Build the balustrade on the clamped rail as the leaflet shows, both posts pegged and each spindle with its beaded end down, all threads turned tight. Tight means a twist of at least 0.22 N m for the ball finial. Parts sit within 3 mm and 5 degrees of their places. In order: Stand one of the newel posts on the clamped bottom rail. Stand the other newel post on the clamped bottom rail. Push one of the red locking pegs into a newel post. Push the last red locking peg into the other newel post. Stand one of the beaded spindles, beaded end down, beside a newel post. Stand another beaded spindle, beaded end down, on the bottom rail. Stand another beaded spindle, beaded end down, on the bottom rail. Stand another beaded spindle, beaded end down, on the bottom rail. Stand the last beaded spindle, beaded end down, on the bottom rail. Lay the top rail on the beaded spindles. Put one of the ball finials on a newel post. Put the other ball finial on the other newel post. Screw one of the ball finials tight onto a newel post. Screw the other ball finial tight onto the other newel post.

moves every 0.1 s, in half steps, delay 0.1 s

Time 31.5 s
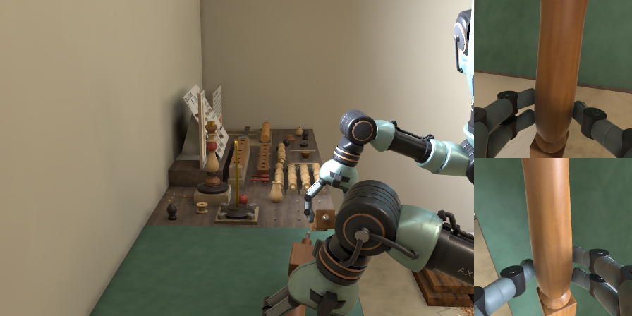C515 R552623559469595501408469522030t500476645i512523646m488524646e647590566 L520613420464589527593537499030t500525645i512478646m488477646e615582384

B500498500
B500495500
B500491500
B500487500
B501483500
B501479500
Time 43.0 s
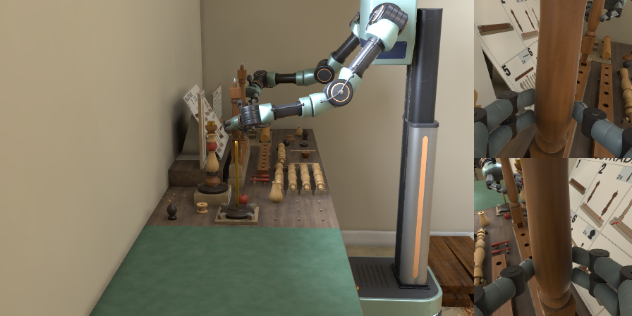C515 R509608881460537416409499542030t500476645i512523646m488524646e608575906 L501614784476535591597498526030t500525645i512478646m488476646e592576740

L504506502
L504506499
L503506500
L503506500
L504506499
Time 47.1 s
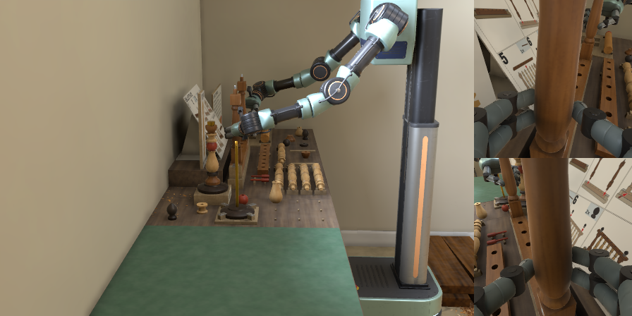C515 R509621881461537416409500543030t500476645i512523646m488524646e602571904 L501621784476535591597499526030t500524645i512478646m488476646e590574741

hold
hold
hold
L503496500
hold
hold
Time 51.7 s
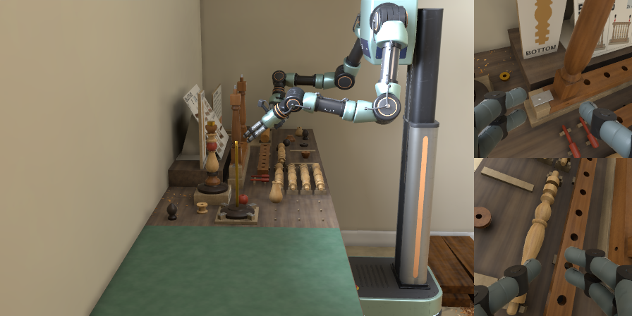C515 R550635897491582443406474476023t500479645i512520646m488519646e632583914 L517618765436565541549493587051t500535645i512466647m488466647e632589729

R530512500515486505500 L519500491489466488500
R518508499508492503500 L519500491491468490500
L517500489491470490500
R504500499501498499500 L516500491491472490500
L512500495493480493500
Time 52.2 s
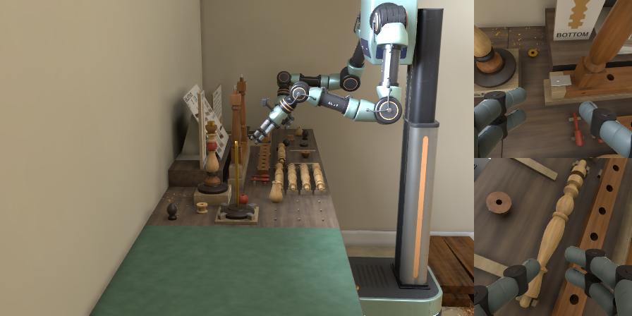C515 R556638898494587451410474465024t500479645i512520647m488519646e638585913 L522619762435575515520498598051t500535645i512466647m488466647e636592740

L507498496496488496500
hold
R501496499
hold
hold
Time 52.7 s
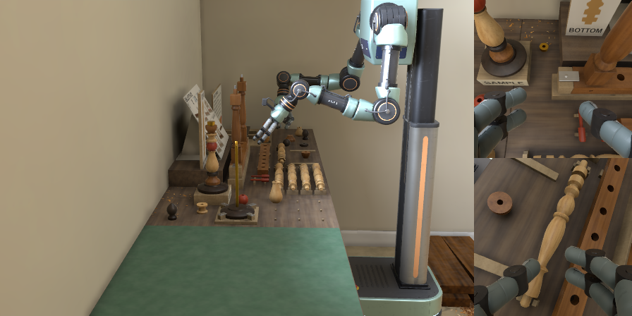C515 R556638897495587451410475465024t500479645i512520647m488519646e637585913 L523619761436577508512500599051t500535645i512466647m488466647e636594746

hold
hold
R501500499 L501500499
R500500500 L501502499
hold
R501498499
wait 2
B500503502
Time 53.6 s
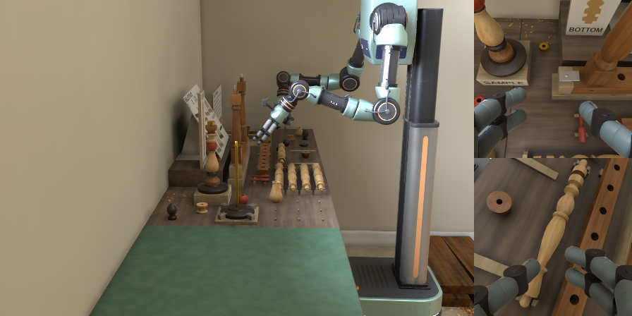C515 R556638898495587451410475465024t500479645i512520647m488519646e637585913 L523620761436577508512500599051t500535645i512466647m488466647e637594746

B500511507
B499522514
L500500492 B499533520
B498543526
B497550532
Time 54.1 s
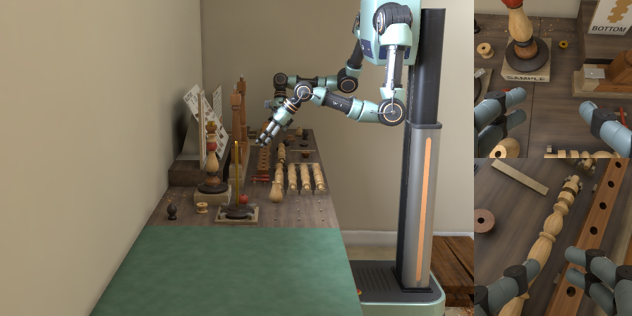C515 R551638882497587450412474461024t500479645i512520647m488519646e633585903 L525619744436577504507500600051t500535645i512466647m488466647e639593736

B497557536
B497561539
B496566542
B496566542
B496566542
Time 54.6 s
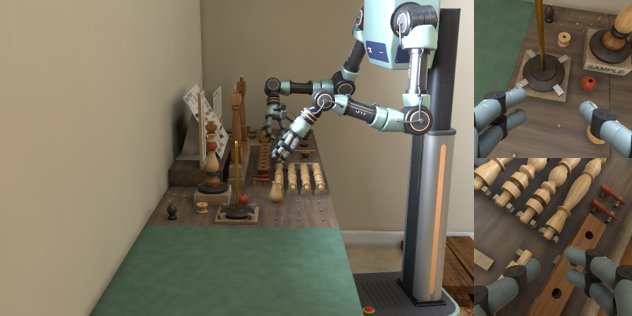C515 R543638832504587450418475448024t500479645i512520647m488519646e621585867 L537620692436577495493500600051t500535645i512466647m488466647e650594702

B496562539
B497559537
B498550532
B498544528
B498534522
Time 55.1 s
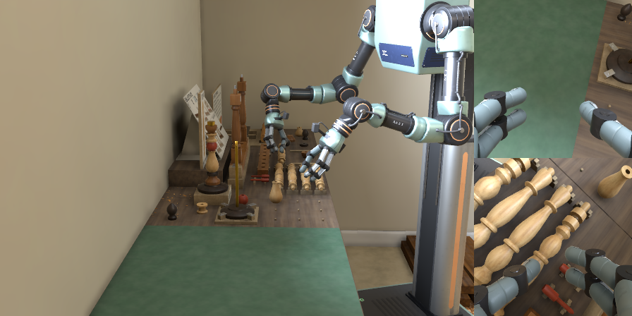C515 R542638782511587452426475437024t500479645i512520647m488520646e615585827 L556620643437577487479500598051t500535645i512466647m488466647e667594668

B499524515
B499514509
hold
hold
hold
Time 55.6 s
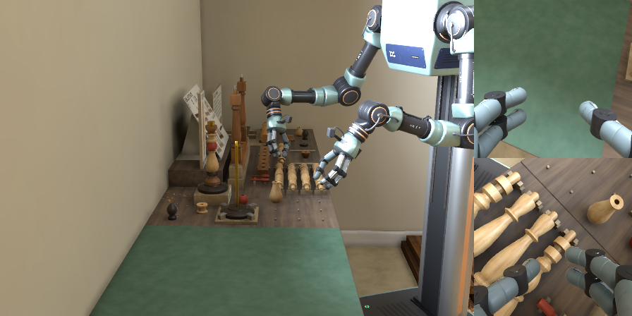C515 R544638769513587453429475434024t500479645i512520647m488520646e614585813 L562620629438577484475500597051t500535645i512466647m488466647e674594657

hold
hold
hold
hold
hold
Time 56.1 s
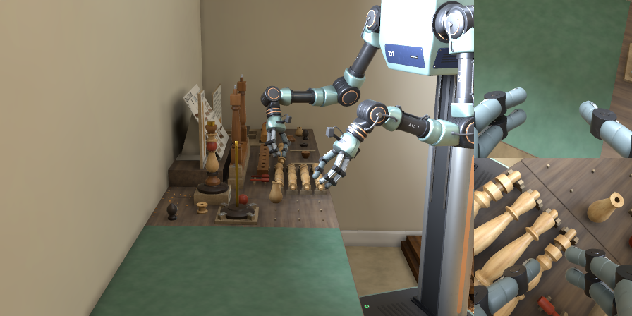C515 R543638769513587452429475434024t500479645i512520647m488520646e614585813 L562620630438577484475500597051t500535645i512466647m488466647e674594657

hold
R500500503503498503500
R497504503507494505500
R494508503511486509500
R491512505515482513500
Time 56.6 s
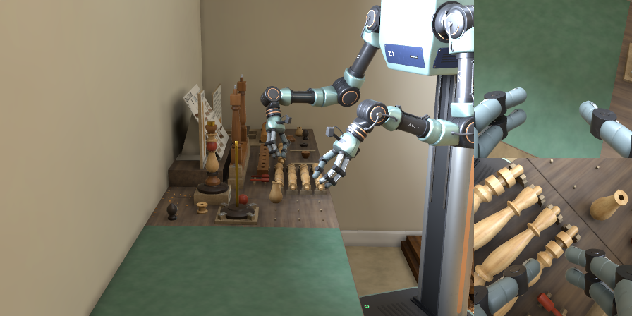C515 R543639770512589456432475431024t500479645i512520647m488520646e614585812 L562620630438577484475500597051t500535645i512466647m488466647e674594657

R488516508520480516500
R488518508523476519500
R490518509523476519500
R488520511525476518500
R488522511525476518500
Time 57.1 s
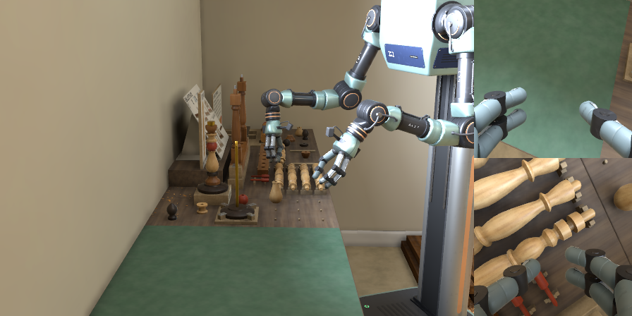C515 R539644773505597476452481414024t500479645i512520647m488520646e614587805 L562620630438577484475500597051t500535645i512466647m488466647e674594657

R488522508523476519500
R490524509523476519500
R491524511523476519500
R492524510523476519500
R491526508522476518500
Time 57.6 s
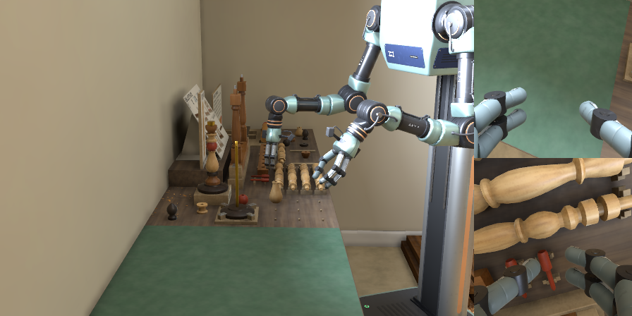C515 R535651776491600497475495403024t500479645i512520647m488520646e617590797 L562620630438577484475500597051t500535645i512466647m488466647e674594657

R492526510520478516500
R494522508519482515500
R497516506514486512500
R498510504508492509500
R501504501504496504500
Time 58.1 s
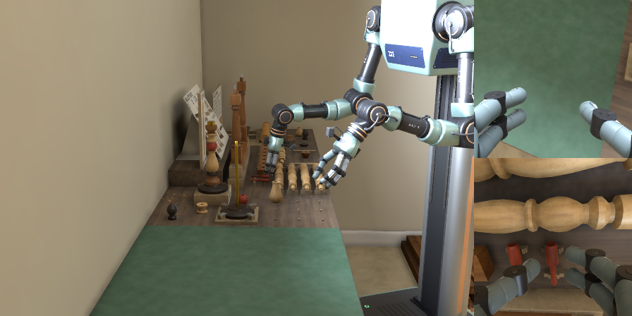C515 R533657778478597511492509401024t500479645i512520647m488520646e622592792 L562620630438577484475500597051t500535645i512466647m488466647e674594657

hold
hold
R500504503
R499510501
R497516503
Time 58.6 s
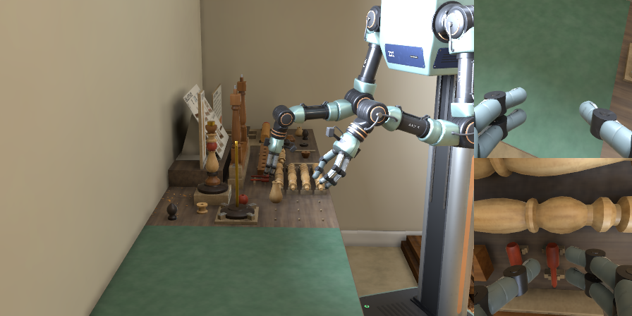C515 R533659779477597512493510401024t500479645i512520647m488520646e623592791 L562620630438577484475500597051t500535645i512466647m488466647e674594657

R496522504501502501500
R494526505
R494524503t500503500i500495500m500496500
R496516501t500504500
R499510501t500504500i500495500m500495500
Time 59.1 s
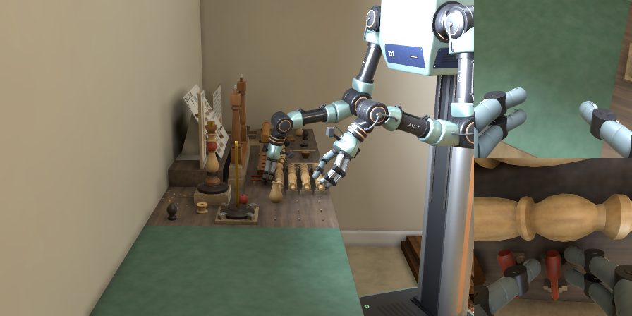C515 R531665779476596512492511401021t500480645i512518647m488518646e621592790 L562620630438577484475500597051t500535645i512466647m488466647e674594657

R501504501t500504500i500495500m500495500
Rt500504500i500495500m500495500
Rt500504500i500494500m500495500
Rt500503499i500496499m500497499
Rt500513494i500490495m500490495
Rt500522489i500483492m500484492
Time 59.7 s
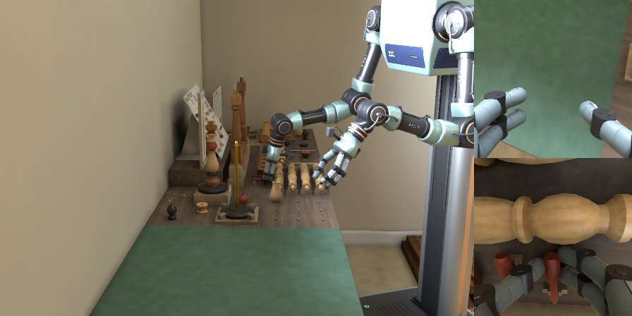C515 R531666779476596512492511401011t500484646i512512647m488513647e620592790 L562620630438577484475500597051t500535645i512466647m488466647e674594657

R501498501t500524487i500482490m500482491
R501492501i500481491m500482492
R501486501
R503478503503500500500
R501470504508500500500
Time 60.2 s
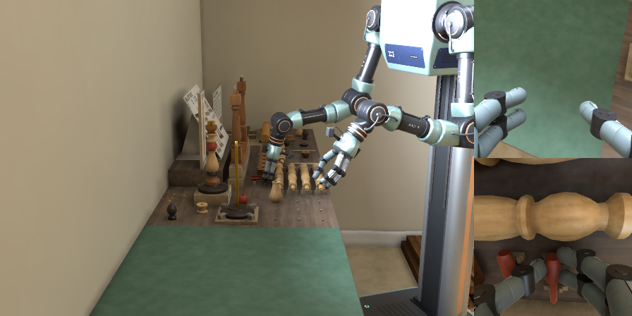C515 R531664780476596513492511401008t500486644i512511646m488512646e620592790 L562620630438577484475500597051t500535645i512466647m488466647e674594657

R497464506516500499500
R490464509520500498500
R483468511523500498500
R477476510523500498500
R478484509517500498500
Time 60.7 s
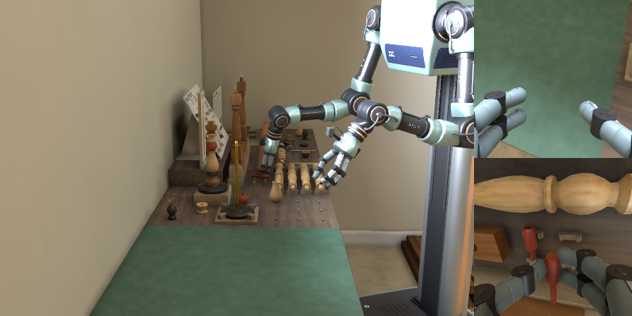C515 R528656782478593528493527404008t500486644i512511646m488512646e618592786 L562620630438577484475500597051t500535645i512466647m488466647e674594657

R484490506510500499500
R493494504506500500500
hold
hold
hold
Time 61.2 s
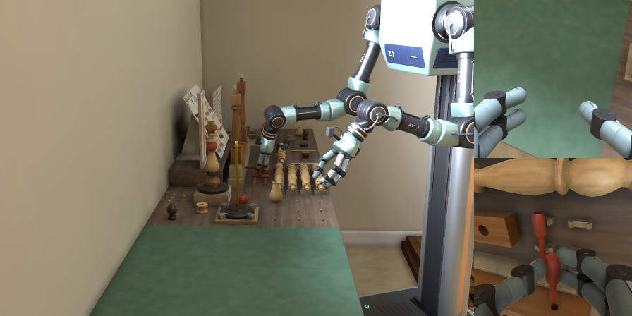C515 R525654784478591535493534406008t500486644i512511646m488512646e614590783 L562620630438577484475500597051t500535645i512466647m488466647e674594657

R499500501501498501500
R497500503500494503500
R496498504500494503500
R493498504
R491500502500498500500
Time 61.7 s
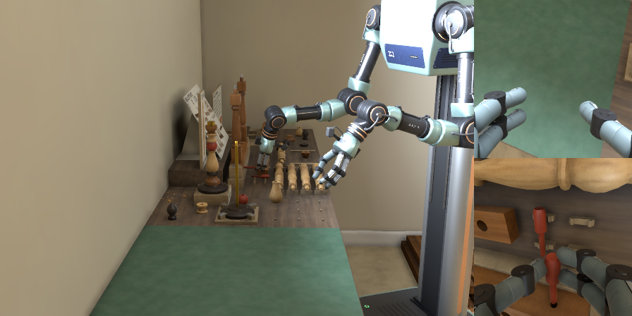C515 R524654784476591534496534406008t500486644i512511646m488512646e614590783 L562620630438577484475500597051t500535645i512466647m488466647e674594657

R490498501
R490498501
R491498502
R493498501
R493498501
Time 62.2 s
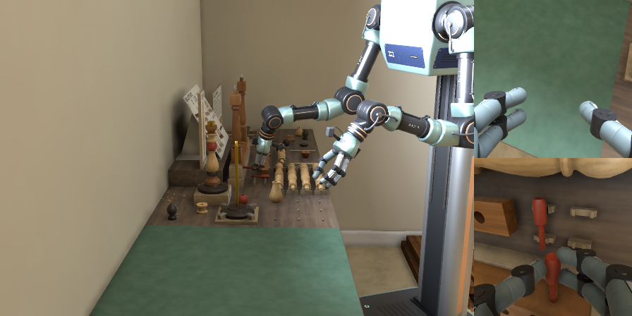C515 R521655784476591534496534406008t500486644i512511646m488512646e611589783 L562620630438577484475500597051t500535645i512466647m488466647e674594657

R490498501
R490498501
R490498501
R490498501
R490498501
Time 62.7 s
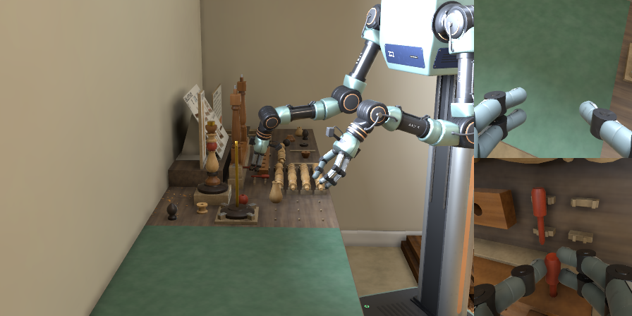C515 R518655785476591534496534406008t500486644i512511646m488512646e608588783 L562620630438577484475500597051t500535645i512466647m488466647e674594657

R493498501
R493498501
R490498501
R490498501
R490498501
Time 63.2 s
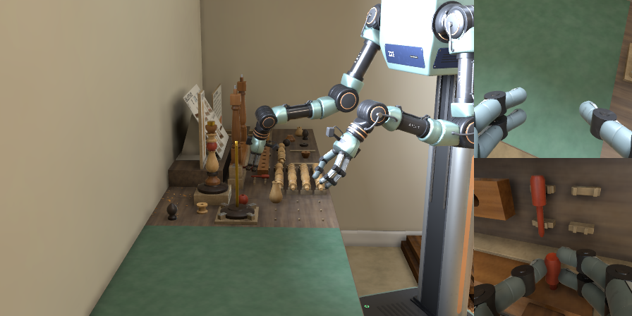C515 R515655785476591534496534406008t500486644i512511646m488512646e605587783 L562620630438577484475500597051t500535645i512466647m488466647e674594657

R491498502
R493498501
R493498501
R494498500
R499498501
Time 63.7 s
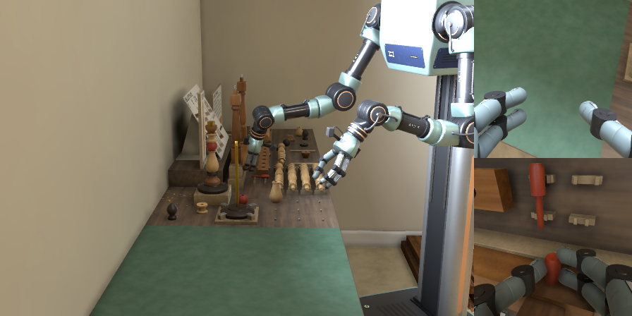C515 R512655785476591534496534406008t500486644i512512646m488512646e603585782 L562620630438577484475500597051t500535645i512466647m488466647e674594657

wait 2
Rt500511495i500490496m500491496
Rt500499500i500499500m500499500
Rt500499500i500501500m500501500
Rt500498500i500503500m500503500
Rt500497500i500504500m500504500
